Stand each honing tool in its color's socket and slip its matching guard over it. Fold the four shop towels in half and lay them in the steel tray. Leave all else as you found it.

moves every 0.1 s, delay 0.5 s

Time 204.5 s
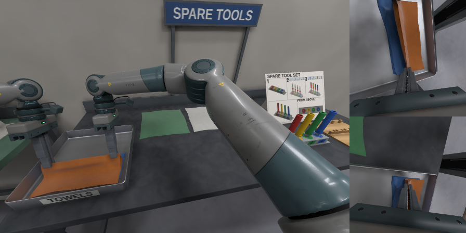C532 R443600340506595469518469407004e523526341 L389600329506595470518469407004e355522270 E489532

R501503504 L500502504
R501501502
hold
hold
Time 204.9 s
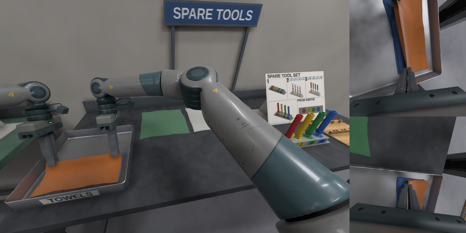C532 R443604344506594467518466408004e520531341 L388604333507594467518466408004e357524275 E489532

hold
R501499500500500500504 L501499500500500500504
R501498501500500500513 L501498501499500500513
R501497502 L500497503
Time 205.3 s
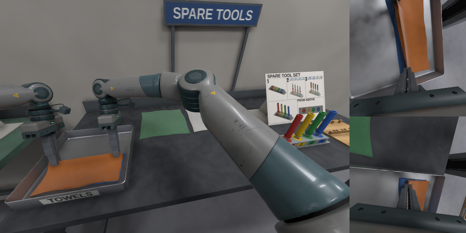C532 R442605346506594466517465408004e519533341 L388605335507594467518466408004e358525277 E489532

R500497504500500500510 L500497504500500500510
R500497505 L500497506
R500497507500500500504 L500496507500500500504
R500496508 L500496509
R499496511 L500496510
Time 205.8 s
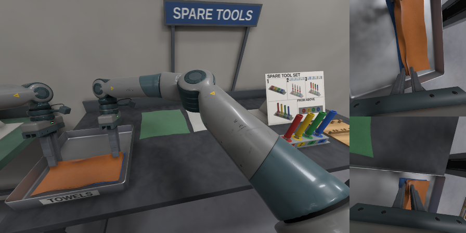C532 R442605346506594466517465408017e519533341 L387605335507594466518466408017e358525278 E489532

R499497512 L499496512e510497512
R499497512501500500506 L498496512501501501506e509499512
R499495512 L498494513e509498511
R499492513503500500505 L498492513503500501505
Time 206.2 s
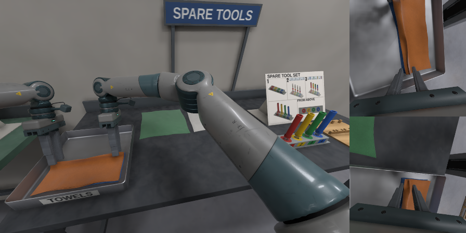C532 R442604348506594466517465408031e518533341 L387604338507594466518465408031e359525279 E489532

R499488513504500501500 L498488513504500501500
R499484512507500501505 L499484512506500501505
R501479510509500502500 L501479511509500502500
R503476508511500502504 L503475509511500502504
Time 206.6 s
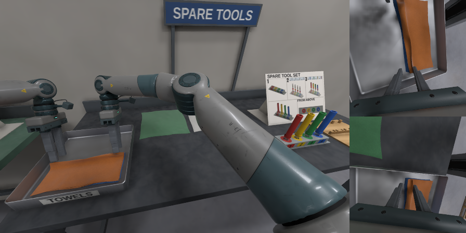C532 R441603352506594466517465408037e515534340 L386604342507594466517465408037e361525282 E489532

R505473507512500503500 L505473507513500503500
R506473505513500503500e515469496 L506472505513500503500
R506476504511500502500 L506477503511500502500
R505482502508500501500 L505482502508500501500
